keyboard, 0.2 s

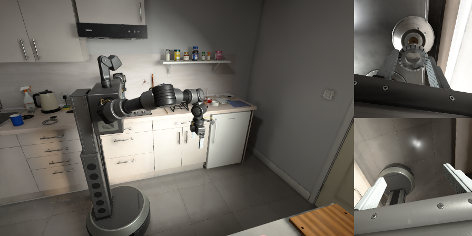R 128 544 896, -1 100 0, 27 0 -96, 110. L -663 611 2049, -1 100 0, -2 0 100, 52. Base. Camera 1618, 0 40 92, 100 -1 0

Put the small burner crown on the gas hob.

R> a1 r1 L> x10 B -1 0 0.0
